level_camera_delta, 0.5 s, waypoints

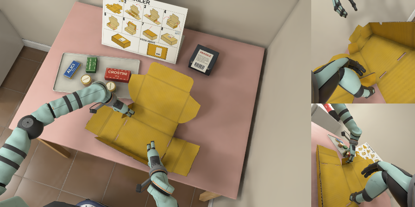R -18 1118 239, -5 94 34, -13 -34 93, 56, tips 13 5 105, 18 74 105, 3 73 105. L -150 1228 459, 4 99 12, -93 -1 38, 43, tips 13 -12 104, 18 -67 105, 3 -67 105. Base. Camera 2080, 0 93 38, 100 0 0

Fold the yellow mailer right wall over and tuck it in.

R500500500500500500501t500500500i500500500m500501500 L500500500500500500490t500496500i500506500m500506500
